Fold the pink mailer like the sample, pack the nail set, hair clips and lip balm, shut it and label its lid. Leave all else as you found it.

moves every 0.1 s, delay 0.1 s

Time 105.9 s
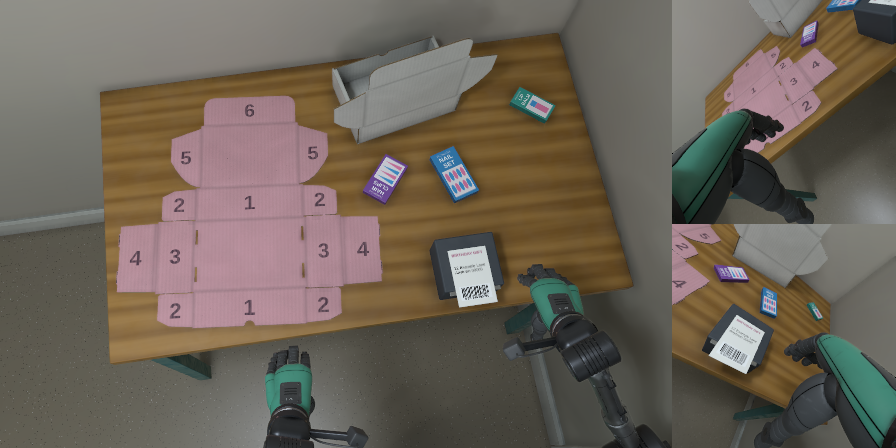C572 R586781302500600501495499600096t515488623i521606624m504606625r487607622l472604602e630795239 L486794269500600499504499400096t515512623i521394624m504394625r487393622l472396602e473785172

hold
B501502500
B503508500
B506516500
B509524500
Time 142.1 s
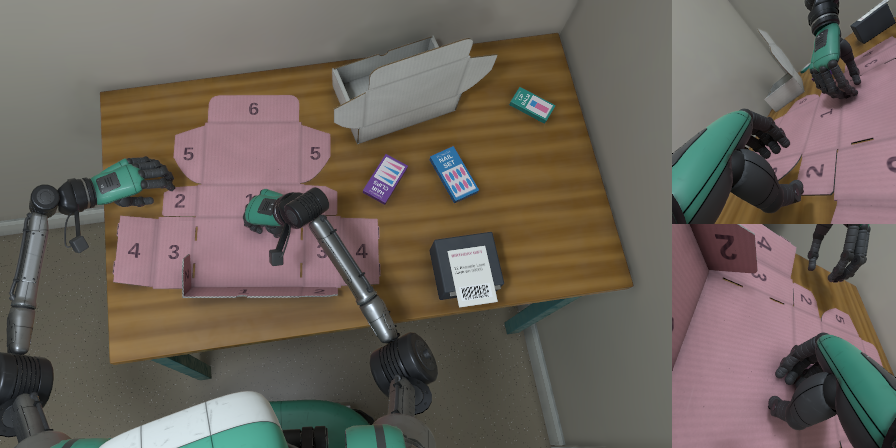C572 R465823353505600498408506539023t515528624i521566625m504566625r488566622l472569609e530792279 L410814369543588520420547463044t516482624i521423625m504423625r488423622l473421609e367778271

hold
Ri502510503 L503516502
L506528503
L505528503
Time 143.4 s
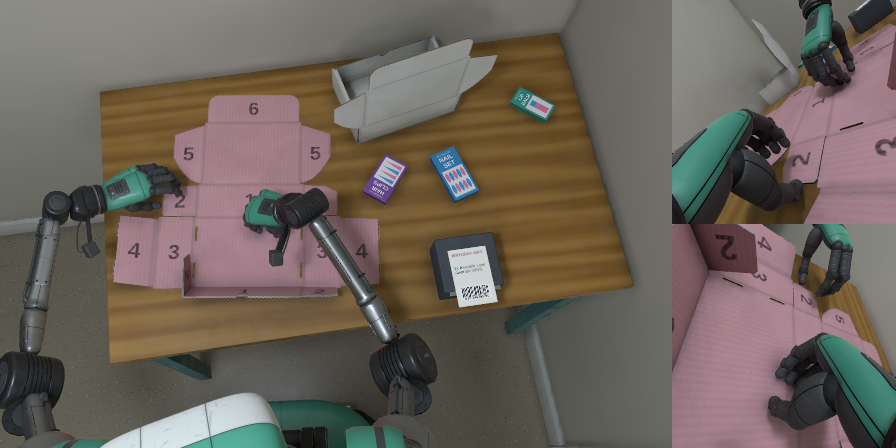C572 R465823353505600499408506540023t515528624i521566625m504566625r488566622l472569609e530792279 L412822369542588520420547463045t515483625i521423625m504423625r488423622l473421609e370781272

L507501501
L508502501
L508502502
L506503502e499499500
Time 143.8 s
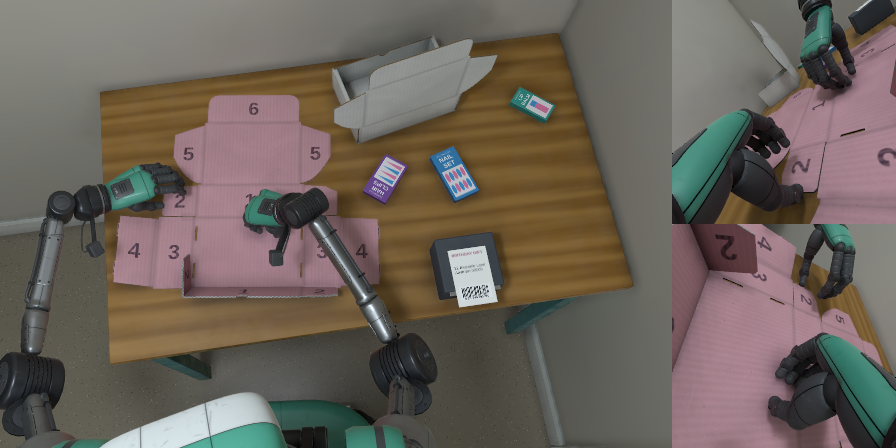C572 R465823353506600499408506539023t515528624i521566625m504566625r488566622l472569609e530792279 L414822369542588520420547463048t513486625i521423625m504423625r488423622l473421609e370781272

Lt502498499
Lt503496499
Lt503495499
Lt504495500
L503501502t504494500
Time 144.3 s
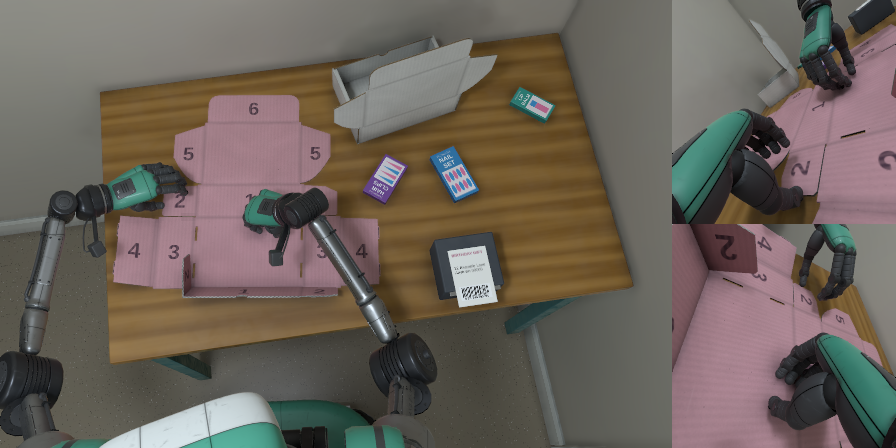C572 R465823353506600499408506539023t515528624i521566625m504566625r488566622l472569609e530792279 L415822369542589520420546463050t513488624i521423625m504423625r488423622l473421609e370781272

L503499502t505493500
L503497502t505492500
L503494501t505490500
L504491501t506489500
L505488501t506489499
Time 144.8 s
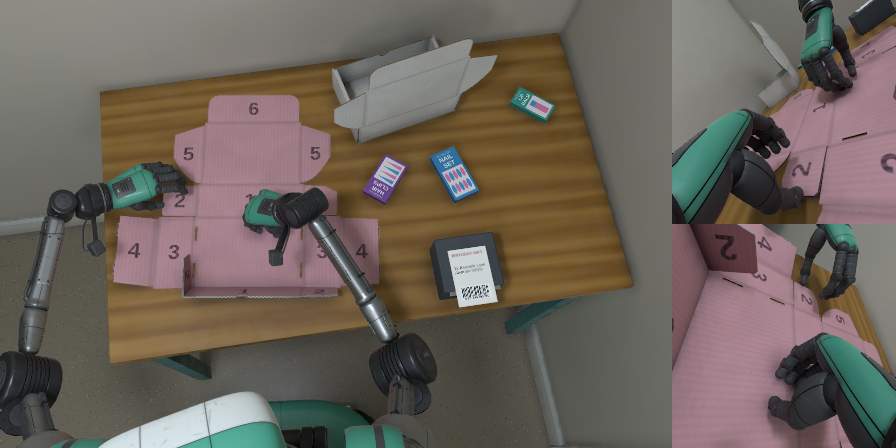C572 R465823353506600499408506539023t515528624i521565625m504566625r488566622l472569609e530792279 L415820369542589520420546463050t513488624i521423625m504423625r488423622l473421609e369780271

L507485502t507488499
L510484502t507487499
L514483501
L516484501t506487499
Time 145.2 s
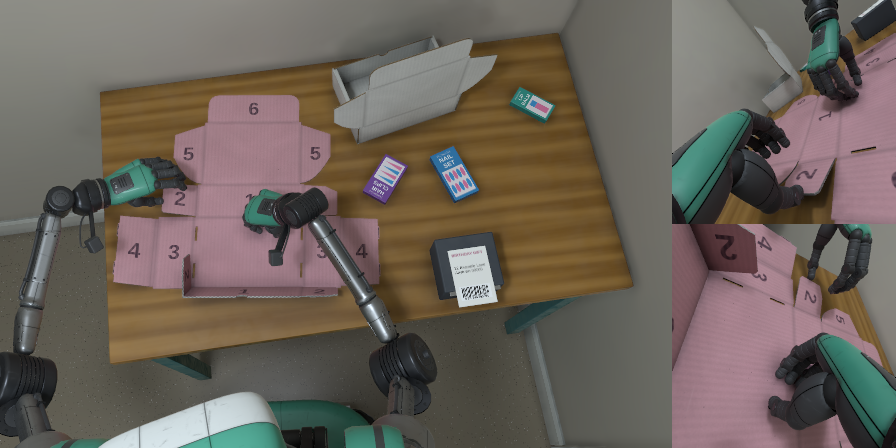C572 R465823353506600499408506539023t515528624i521565625m504566625r488566622l472569609e530792279 L416814369542589520420546463049t514487624i521423625m504423625r488423622l473421609e368779271

L513492501t507487499
L508500501t506488499
hold
Lt504495499
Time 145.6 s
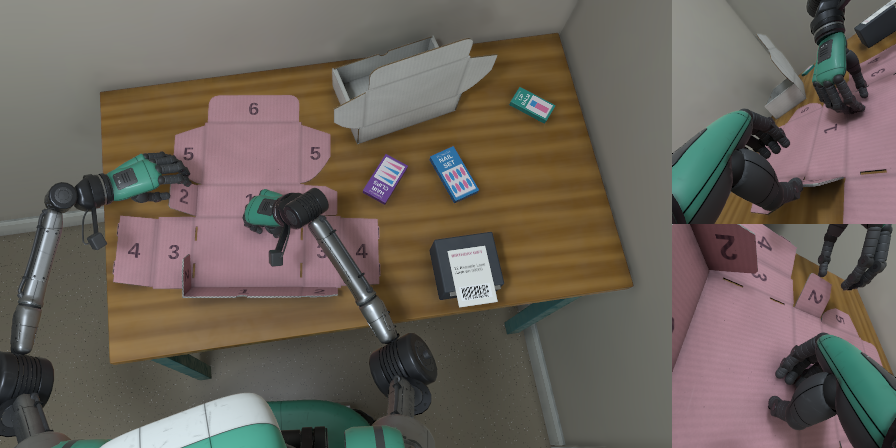C572 R465823353506600499408506540023t515528624i521566625m504566625r488566622l472569609e530792279 L419808369542589520420546463040t516478624i521423625m504423625r488423622l473421609e367778272

Lt503499500
Lt502502501
L502505502t501505501
L499503502t500507501
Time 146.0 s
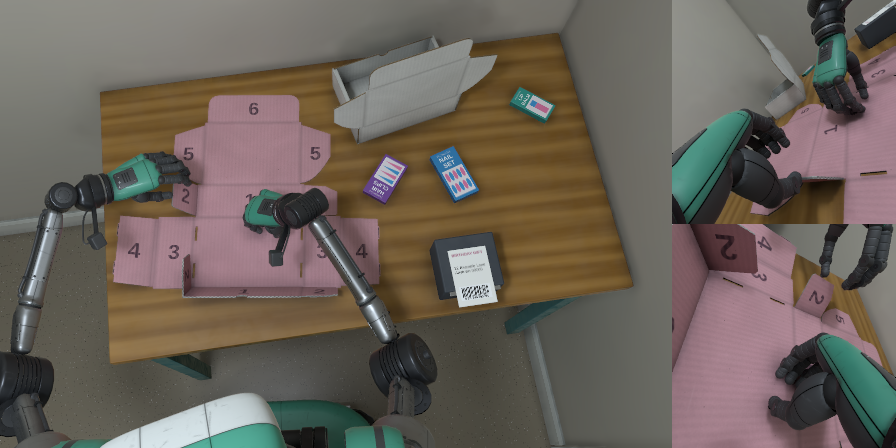C572 R465823353506600499408506540023t515528624i521566625m504566625r488566622l472569609e530792279 L419808369542588520420547463036t518474623i521423625m504423625r488423622l473421609e367778272

Ri503510503 L495500502t500507501
L492497502t500506501
L487502502t498504500
L480517501t498502500
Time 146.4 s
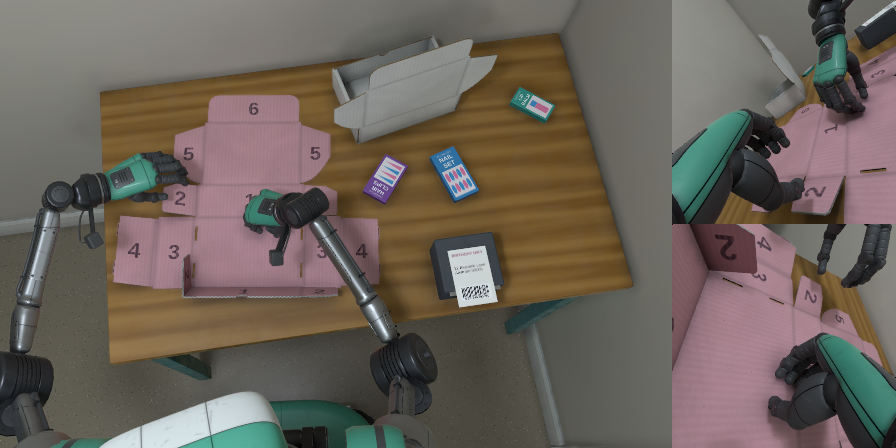C572 R465823353505600499408506540023t515528624i521566626m504566625r488566622l472569609e530792279 L418808369542588520420547463043t517481624i521423625m504423625r488423622l473421609e366778272

Ri502510502 L478531501
L485537502t499500500
L496532503
L506519503
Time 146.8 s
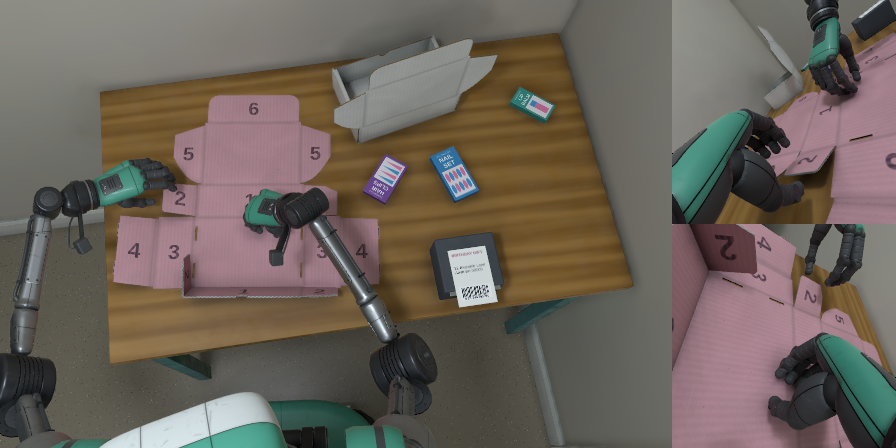C572 R465823353505600499408506540023t515528624i521566626m504566625r488566622l472569609e530792279 L410818369543588520420547463045t516484624i521423625m504423625r488423622l473421609e368779271

Ri502510502 L513507503
L514503503e501500501
L514499503
Ri502510501 L512491503
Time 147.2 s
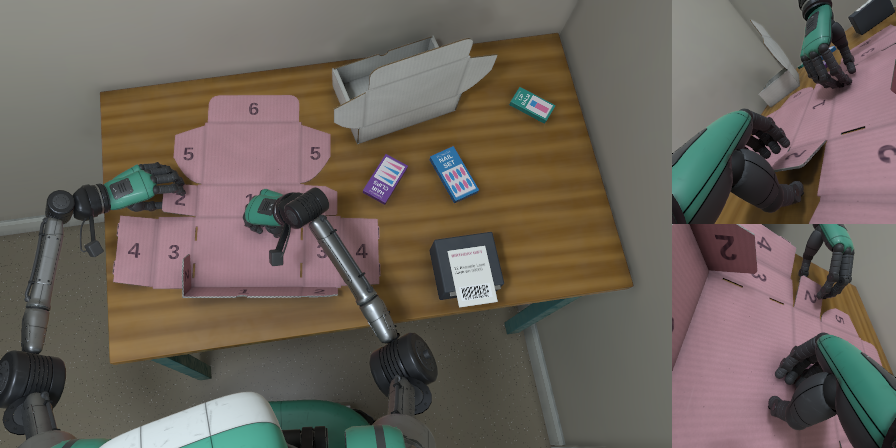C572 R465823353505600499408506540023t515528624i521566626m504566625r488566622l472569609e530792279 L414822369543588520420547463045t515483624i521423625m504423625r488423622l473421609e371781272

L514482502
L520477502
L529478502499500501500
Ri502510503m500500501 L537485502498500504500t500499500
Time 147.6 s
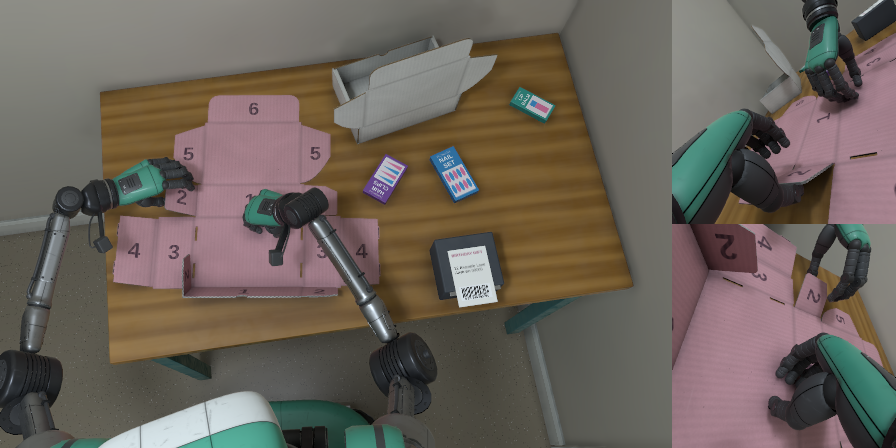C572 R465823353506600499408506539023t515528624i521566624m504566625r488566622l472569609e530792279 L422814370542588520420547463046t515484624i521423625m504423625r488423622l473421609e370780273

L540495503497500506500
L540506503496500507500
L537516503496500506500e515497513
L532525503498500505500t501497500
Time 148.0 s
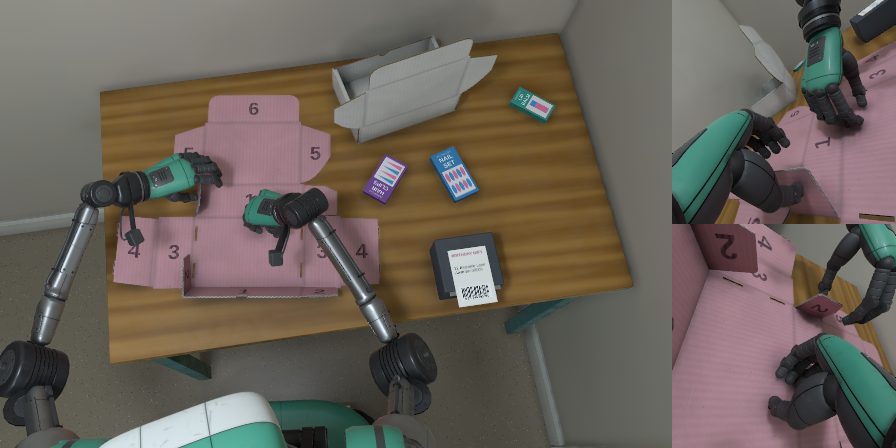C572 R465823353506600499408506539023t515528624i521566625m504566625r488566622l472569609e530792279 L436812370535592517416539461046t515485624i521423625m504423625r488423622l473421609e373778276

L522525502
Ri501510503 L511515501
Rm500500501 L502505502499500500500
L500502502
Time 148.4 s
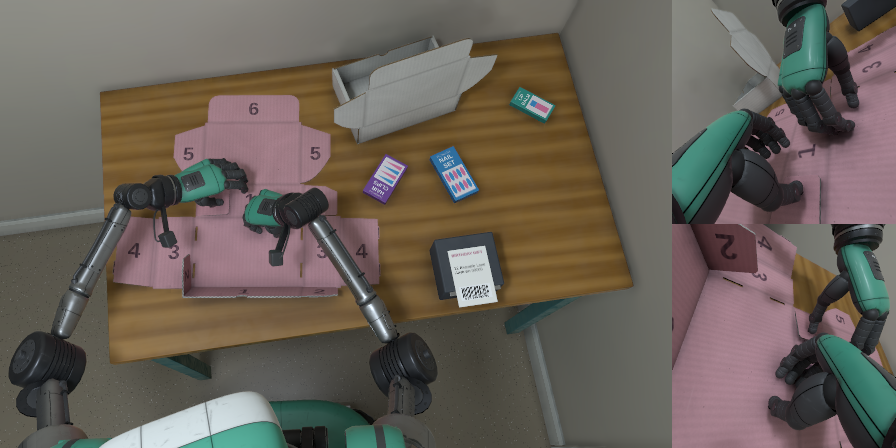C572 R465823353506600499408506539023t515528624i521566625m504566625r488566622l472569609e530792279 L446820370531594515415534461044t515482624i521423625m504423625r488423622l473421609e379779279

Ri502510503
hold
R504522495t500498501i502512503m500502501r500502500l500501500 Lt500499500i500501500m500501500r500501500l500501500
R507507495497501496500t500492500i502519502m500509500r500508500l500507500 L503494498498500504500t500494500i500506500m500506500r500507500l500506500
